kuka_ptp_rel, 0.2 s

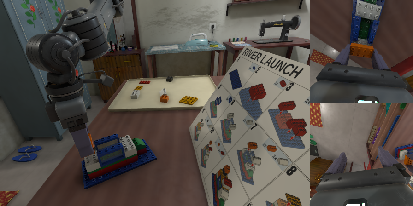R joints -22 5 -15 119 -15 -97 31, 280 -146 212, 0 0 -100, 0 100 0, 94. L joints 12 4 -23 69 -37 -77 -27, 438 106 100, 0 0 -100, 100 9 0, 62. Torso joints 662. Base. Camera 809 172 351, -85 28 -45, 35 93 -9

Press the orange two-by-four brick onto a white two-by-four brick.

L: PTP_REL {A1 0.02, A2 0.06, A3 -0.20, A4 -0.16, A5 0.15, A6 0.22, A7 0.02}
L: GRIP(51.2)
